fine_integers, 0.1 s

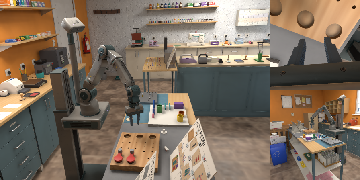R 445 -265 131, -1 0 -100, -90 -43 1, 35. Base. Camera 592 -1513 814, -10 94 -34, 99 9 -4
44520,-26453,13057,26492,-16802,-74,3455,0,0,0

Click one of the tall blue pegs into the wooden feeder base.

46213,-21236,13049,27197,-15630,-72,3155,2,0,0
